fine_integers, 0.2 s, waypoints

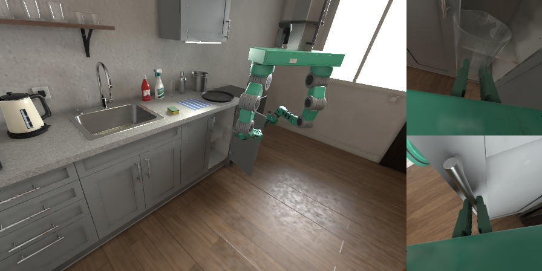R 296 -110 739, -16 81 -57, 98 19 0, 12. L 313 181 668, 78 48 -39, 53 -85 1, 22. Base. Camera -1072 962 1506, 83 -29 -49, -29 -95 7
29554,-10993,73932,-14550,-17611,-7621,1167,31274,18068,66838,-23001,-6640,-15336,2162,0,0,0

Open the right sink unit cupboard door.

30295,-10763,73850,-14719,-17599,-7625,0,33308,15700,67120,-23463,-5523,-15897,5,-8,-3,4
